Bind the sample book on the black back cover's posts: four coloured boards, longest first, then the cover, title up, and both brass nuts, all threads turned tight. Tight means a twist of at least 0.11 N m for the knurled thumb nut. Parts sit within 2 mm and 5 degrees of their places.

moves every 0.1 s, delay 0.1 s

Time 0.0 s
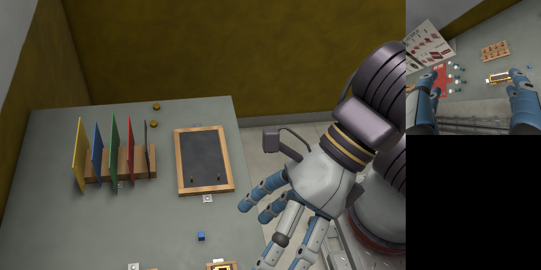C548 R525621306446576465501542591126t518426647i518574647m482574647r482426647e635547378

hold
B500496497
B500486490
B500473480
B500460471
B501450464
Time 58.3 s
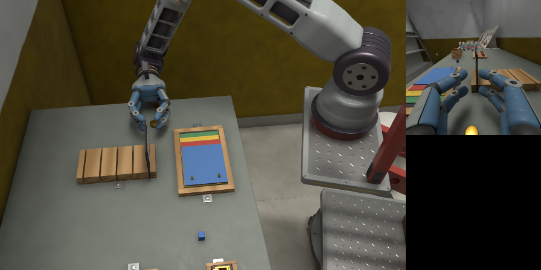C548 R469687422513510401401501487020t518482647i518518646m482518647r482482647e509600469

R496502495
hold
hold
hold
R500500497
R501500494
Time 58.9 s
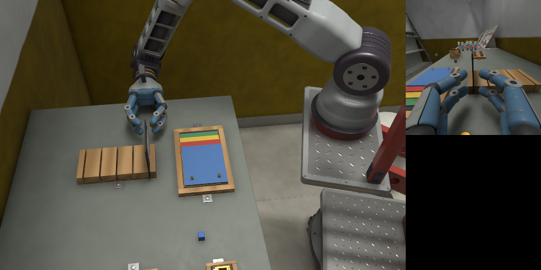C548 R468688420512510401401501488020t518482647i518518646m482518647r482482647e508601467

R502500489
R502500486
R502500485
R501500486t500502500i500499500m500498500r500502500
R501500489t500505500i500496500m500495500r500505500
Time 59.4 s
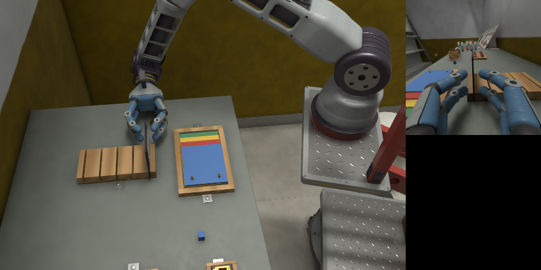C548 R469688414512510401401501488020t518482647i518518646m482518647r482482647e508600463

R501500493t500505500r500505500
Rt500505500i500496500m500495500r500506500
R500500499t500505500i500496500m500495500r500506500
Rt500505500i500496500m500495500r500506500
Rt500505500i500496500m500495500r500506500
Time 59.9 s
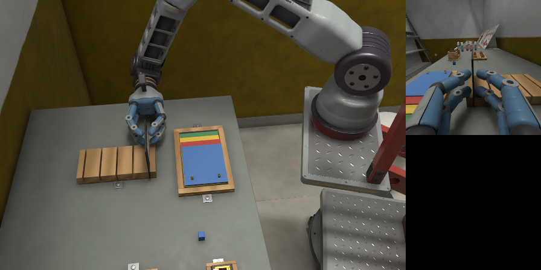C548 R469688411512510401401501488007t518490647i518513646m482511647r482489647e507600461

Rt500505500i500496500m500495500r500506500
Ri500496501m500499500
Rt500501500i500499500m500497499r500503499
Rt500512494i500483492m500481491r500519490
Rt500522486i500468480m500466479r500533478
Rt500529479i500460470m500458468r500542467
R500499500r500541468
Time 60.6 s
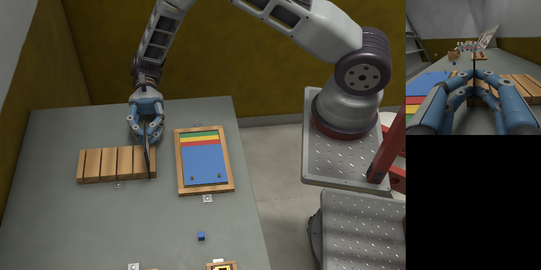C548 R469688411513510401401501488000t518495646i518508646m482507647r482494647e507600461

R500496500t500527481
R500492500i500462472m500460469r500540469
R501487500500500499500t500527482
R504483499500500496500
R512481498501500491500
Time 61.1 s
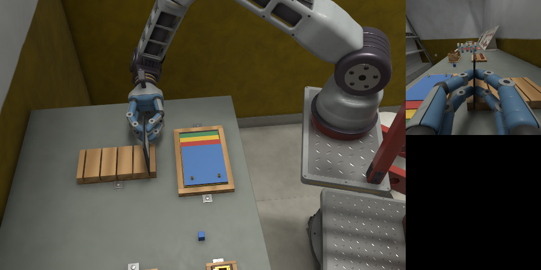C548 R469684411512510401401502488000t518496646i518508646m482507646r482495646e509597461

R521483496501499485500
R528490494502500478500
R534497492503500473500
R536501491504501470500
R533503492506501468500
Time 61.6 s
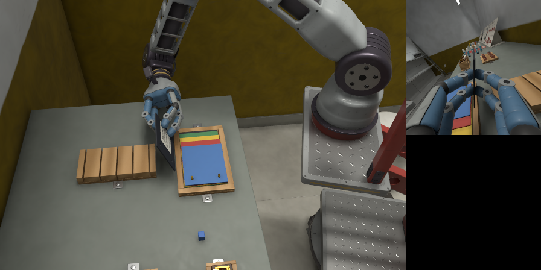C548 R483678408516510402408539489000t518496646i518508646m482507646r482495646e514588460

R527502493508502468500
R521500494510503469500
R516499495512505470500
R512499496514505471500
R511498496514505471500
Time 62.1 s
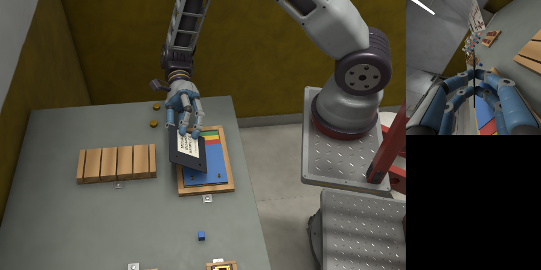C548 R496679405516519403445583507000t518496646i518508646m482507646r482495646e519580458

R511499496514505471500
R511502497512504474500
R510505497510504479500
R509508498508503485500
R509509499505501490500
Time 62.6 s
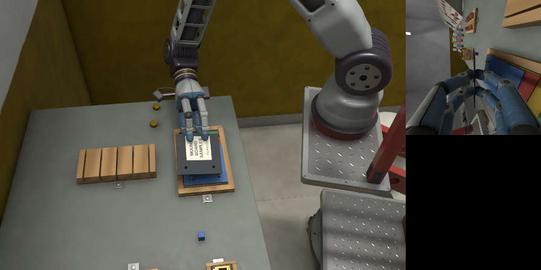C548 R501681404520533408487594530000t518496646i518508646m482507646r482495646e525573454

R507509500502500495500
R504507501
R502504501
hold
hold
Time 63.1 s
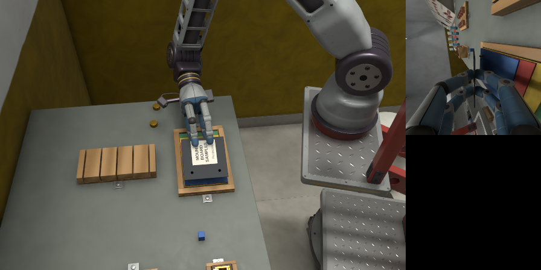C548 R504684404522534409494594533000t518496646i518508646m482507646r482495646e524574454

hold
R500502500
R500504500501501500500
R499506501
R499508501t500526482i500461471r500539470
R499509501
